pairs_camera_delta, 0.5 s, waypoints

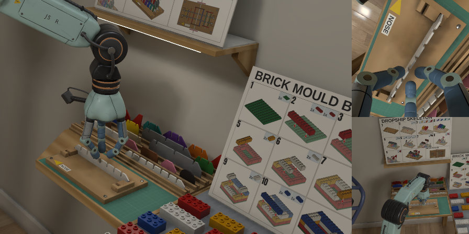R -167 77 1080, -10 91 40, 70 -22 68, 18, tips 0 -18 147, 14 8 146, -14 9 147. Base. Camera 1322, 10 -92 -39

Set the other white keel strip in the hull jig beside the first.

position x=+107 y=+14 z=+9 rotation rx=+5.0 ry=+2.1 rz=-4.9 grip=-2 thumb thumb_x=+0 thumb_y=+2 thumb_z=+0 index index_x=+1 index_y=+0 index_z=+0 middle middle_x=+1 middle_y=-1 middle_z=+0 | base forward=+0 left=+0 turn_left=+0.0
